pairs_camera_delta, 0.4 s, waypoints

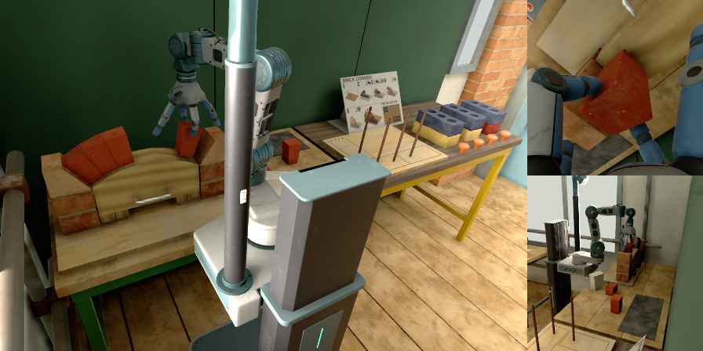R -245 -159 1143, -6 83 55, -49 -50 71, 49, tips 0 -34 156, 109 0 150, 0 35 157, -97 0 156. Base. Camera 783, 7 -83 -55

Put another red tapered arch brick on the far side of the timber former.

position x=+7 y=+0 z=+5 rotation rx=+0.0 ry=-0.1 rz=+0.2 grip=-15 thumb thumb_x=+0 thumb_y=+21 thumb_z=-8 index index_x=+0 index_y=+0 index_z=+0 middle middle_x=+0 middle_y=-34 middle_z=-17 ring ring_x=+0 ring_y=+0 ring_z=+0 | base forward=+0 left=+0 turn_left=+0.0
